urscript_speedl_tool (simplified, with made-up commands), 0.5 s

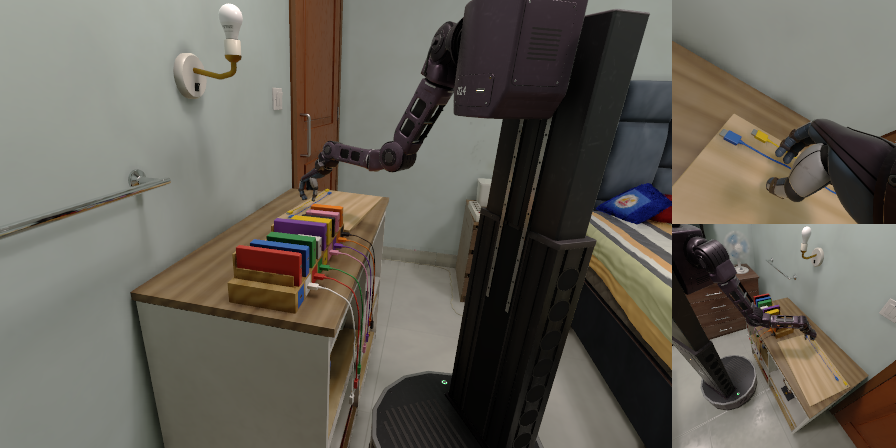R -91 357 1251, 0 100 -6, -84 3 54, 26, tips 12 20 105, 20 58 105, 5 59 105, -8 34 56, -19 34 49. Base. Camera 1214, 1 34 94, 100 -3 0

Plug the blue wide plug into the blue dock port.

speedl(in_tool([0.082, 0.049, 0.018, -0.04, -0.07, -0.34]), a=5)
rq_move(172)
set_thumb([0.000, 0.000, 0.000])
set_index([0.000, 0.000, 0.000])
set_middle([0.000, 0.000, 0.000])
set_ring([0.000, 0.000, 0.000])
set_little([0.000, 0.000, 0.000])
set_base([0.000, 0.000, 0.000])
